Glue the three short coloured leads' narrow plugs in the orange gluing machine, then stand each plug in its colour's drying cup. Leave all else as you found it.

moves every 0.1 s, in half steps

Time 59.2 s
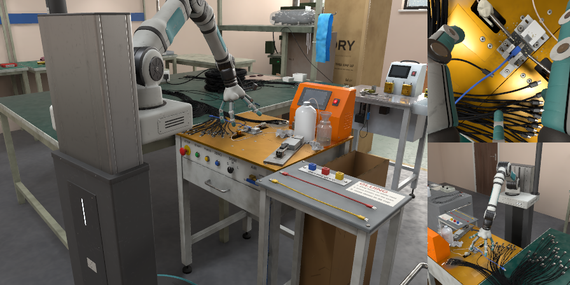C519 R522607647525597503416523450145t500421647i610464632m548566647r453565647l388464630e472482572

R467470457497500528500t500506500m494492500r506492500
R454470445497502530500t500505500m494492500r506492500
R437476434499510526500t500505500m494491500r506491500
R424482428498520520500t500506500m494491500r507491500
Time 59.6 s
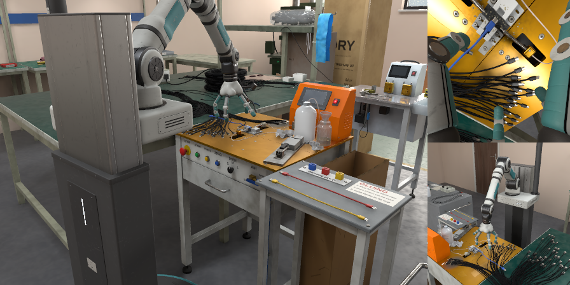C519 R512601636505600501412505452123t500429647i610464632m540556647r460555647l388464630e472474565

R409488423499528512500t500507500m494491500r507491500
R399494418499536506500t500507500m494491500r507491500
R392500415498540502500t500507500m493491500r507491500
R392502413500540500500t500508500m493491500r507491500
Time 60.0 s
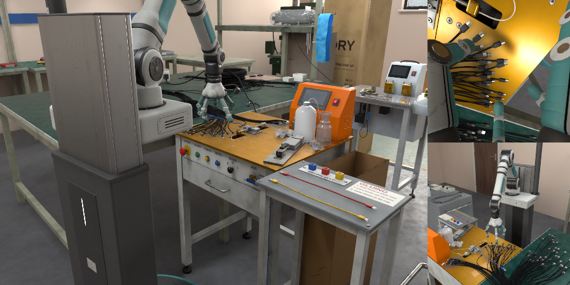C519 R491600619500600500403500476099t500438647i610464632m533545647r468544647l388464630e463462555

R390500413500540500500t500508500m493491500r507491500
R391500415498542502500t500508500m493491500r507490500
R395508417498542502500t500509500m493491500r507490500
R401520420500540502500t500510500m493490500r507490500
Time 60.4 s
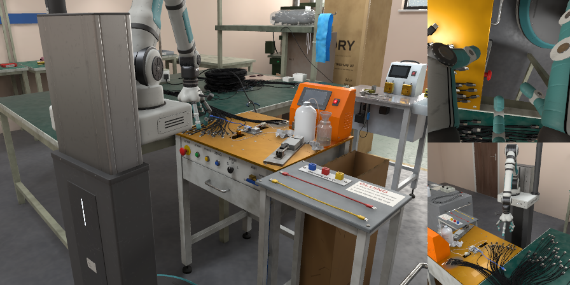C519 R468601601501600500400501506073t500448647i610464632m525534647r477533647l388464630e452454546

R410538427500536502500t500511500m493490500r506491500
R421558434500534502500t500511499m493490499r506491499
R440584448498530502500t500511499m493490499r507491499
R460604462498522500500t500510500m496495500r503495500
